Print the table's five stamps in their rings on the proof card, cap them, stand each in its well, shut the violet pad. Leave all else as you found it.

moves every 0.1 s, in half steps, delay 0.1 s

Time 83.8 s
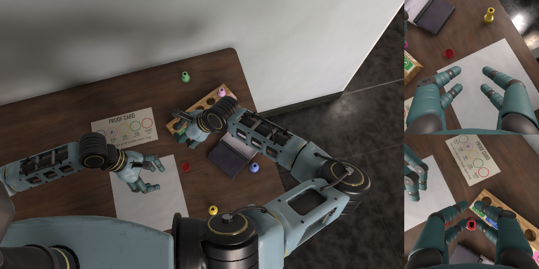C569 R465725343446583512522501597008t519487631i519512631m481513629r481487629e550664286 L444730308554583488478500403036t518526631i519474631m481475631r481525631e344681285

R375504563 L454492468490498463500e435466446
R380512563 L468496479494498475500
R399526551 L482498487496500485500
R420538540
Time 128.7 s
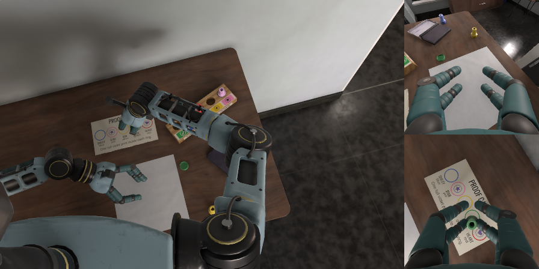C569 R423735357454588512523499597008t519488631i519513631m481514629r481487629e511673308 L434727301575564483478500402036t518526631i519474631m481474631r481526631e329672275

hold
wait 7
L504500498
R504500498
hold
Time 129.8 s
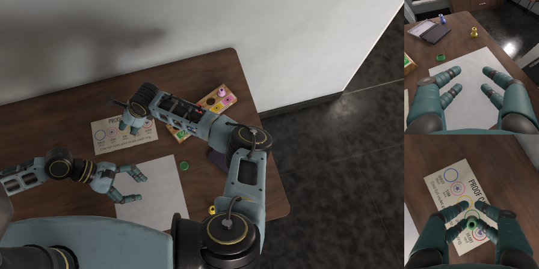C569 R423735357454588512523499597008t519488631i519513631m481514629r481487629e511673308 L435727301575564483478500402036t518526631i519474631m481474631r481526631e329672275

hold
R501498498
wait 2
R493502500499500504500
R488506503498500506500
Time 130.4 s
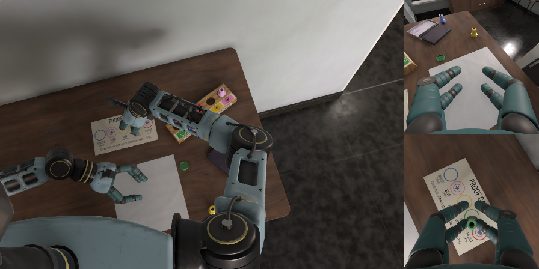C569 R423735357454588512523499597008t519488631i519513631m481514629r481487629e511673308 L435727301575564483478500402036t518526631i519474631m481474631r481526631e329672275

R489510502498500506500
R494514501
R498514499
R501514498
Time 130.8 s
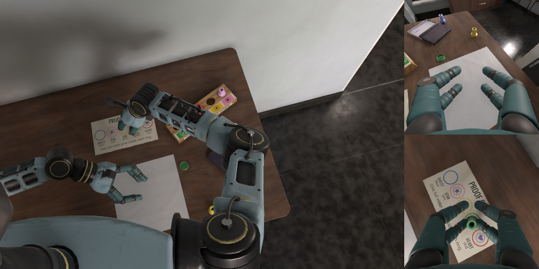C569 R421738358451587511523501597008t519488631i519513631m481514629r481487629e509675308 L435727301575564483478500402036t518526631i519474631m481474631r481526631e329672275

R502514497
R502514497
R501512498
R501512498
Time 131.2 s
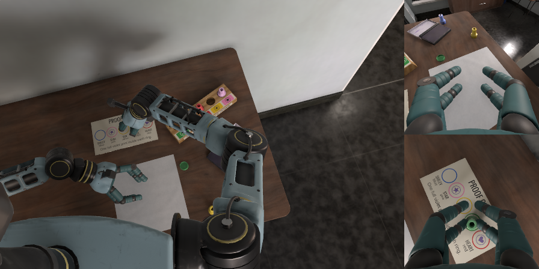C569 R421739358451587511523500597008t519488631i519513631m481514629r481487629e509675307 L435727301575564483478500402036t518526631i519474631m481474631r481526631e329672275

hold
hold
hold
R501504498
R502496497
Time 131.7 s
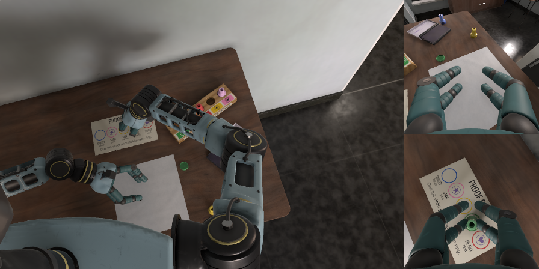C569 R421739358451587511523500597008t519488631i519513631m481514628r481487629e508675307 L435727301575564483478500402036t518526631i519474631m481474631r481526631e329672275

R501486498
R505476494
R520466477e536488499
R541464456
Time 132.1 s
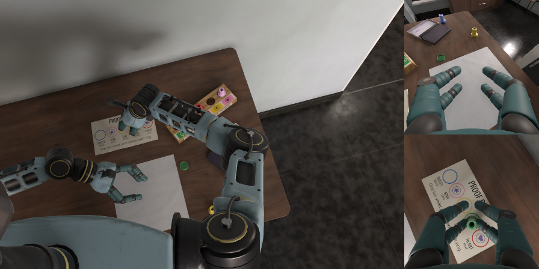C569 R422737357451587511523500597008t519488631i519513631m481514629r481487629e509675307 L435727301575564483478500402036t518526631i519474631m481474631r481526631e329673275

R570476427
R591490406
R605500391
R607504388
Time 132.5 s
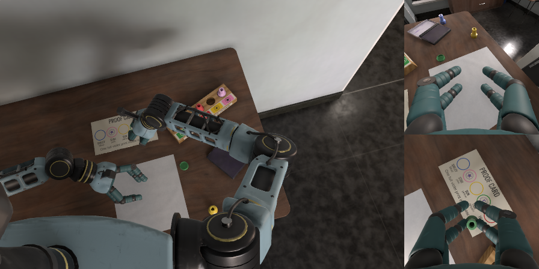C569 R433733345451586512523500597008t519488631i519513631m481514629r481487629e523674303 L435727301575564483478500402036t518526631i519474631m481474631r481526631e329672275

R598506396
R586506409
R563508432
R542510454
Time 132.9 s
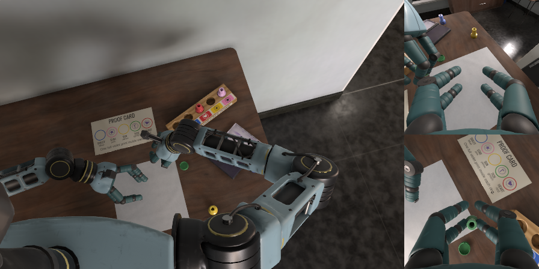C569 R450734329451586512523500597008t519488631i519513631m481514629r481487629e542671290 L435727301575564483478500402036t518526631i519474631m481474631r481526631e329672275

R522510474
Re508492499
hold
hold
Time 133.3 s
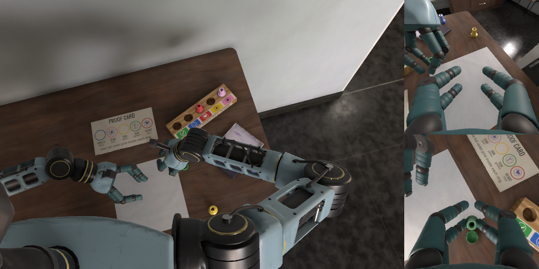C569 R454736324451587511523500597008t519488631i519513631m481514629r481487629e547669286 L435727301575564483478500402036t518526631i519474631m481474631r481526631e329672275

hold
hold
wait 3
R523498492
R544498488499500502500
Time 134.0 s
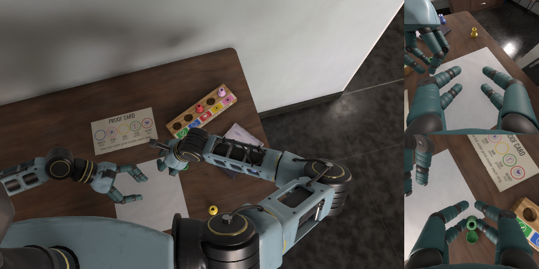C569 R454736324451587511523500597008t519488631i519513631m481514629r481487629e547668286 L435727301575564483478500402036t518526631i519474631m481474631r481526631e329673275

R551502486
R544508488
R526510492
R511510496
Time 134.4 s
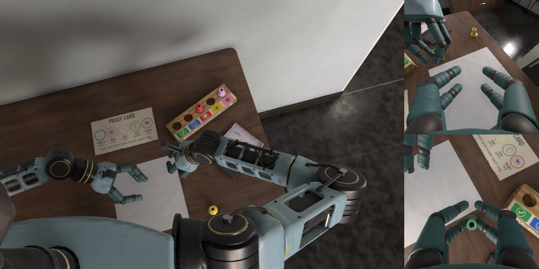C569 R462736322450586511523501597008t519488631i519513631m481514629r481487629e552664282 L435727301575564483478500402036t518526631i519474631m481474631r481526631e329673275

R502508497
R500508497
R500510497
R500512497
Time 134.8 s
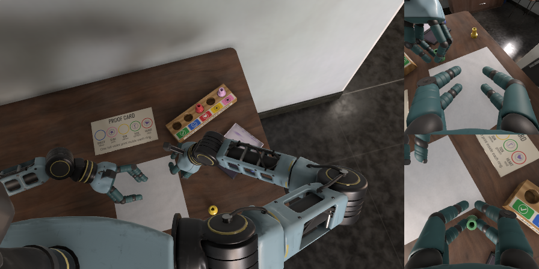C569 R463738322451586510523501597008t519488631i519513631m481514629r481487629e553664281 L435727301575564483478500402036t518526631i519474631m481474631r481526631e329673275

R500512500
R500512500
R501514498
R501516498
